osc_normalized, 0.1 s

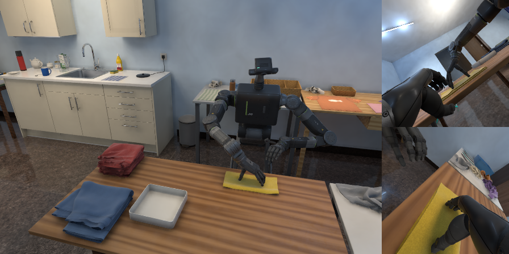R 629 -3 19, 0 2 -100, 3 100 2, 96, tips 15 -11 123, 21 104 125, 4 104 125, -12 105 122, -28 103 103. L 442 91 35, 76 -31 -57, -53 21 -82, 50, tips 15 -15 124, 21 -79 125, 4 -80 125, -12 -80 122, -28 -82 109. Base. Camera 1762 -29 843, -88 -23 -42, -24 97 -2

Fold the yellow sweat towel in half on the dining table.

[0.000, 0.000, 0.000, -0.008, 0.002, -0.049, -1.00, 0.000, 0.000, 0.000, 0.000, 0.000, 0.000, 0.000, 0.000, 0.000, 0.000, 0.000, 0.000, 0.000, 0.000, 0.000, 0.000, 0.000, 0.000, 0.000, 0.000, 0.000, -0.04, 0.000, 0.000, 0.000, 0.000, 0.000, 0.000, 0.000, 0.000, 0.000, 0.000, 0.000, 0.000, 0.000, 0.000, 0.000, 0.000, 0.000, 0.000]
